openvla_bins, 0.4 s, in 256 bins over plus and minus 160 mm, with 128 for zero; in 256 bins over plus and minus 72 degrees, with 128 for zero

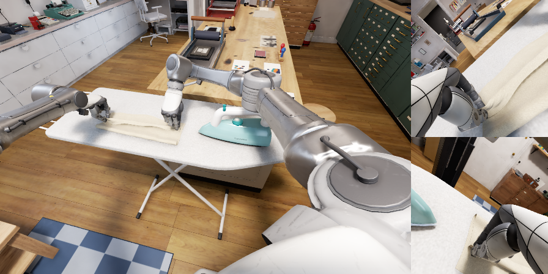R -118 -46 749, 0 69 72, -29 69 -66, 0, tips 17 44 135, 18 58 136, 7 48 68, -11 46 60. L -436 -83 782, -4 59 81, -30 76 -57, 0, tips 18 -44 133, 19 -59 134, 7 -48 68, -11 -46 61. Camera 1411, 0 -69 -72

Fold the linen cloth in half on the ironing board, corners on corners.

127 128 128 128 128 128 0 127 126 129 128 130 129 128 128 128 128 128 128 128 129 127 128 128 128 0 128 129 129 128 127 128 128 128 128 128 128 128
